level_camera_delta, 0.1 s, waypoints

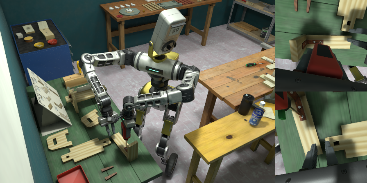R -143 1080 951, 15 95 -27, -86 0 -51, 20. L -51 1001 887, -9 100 -4, -39 0 92, 42. Base. Camera 1988, 1 63 78, 100 -1 0

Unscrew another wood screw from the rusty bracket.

R500501499500500500500 L500522499501500499490 B500500500
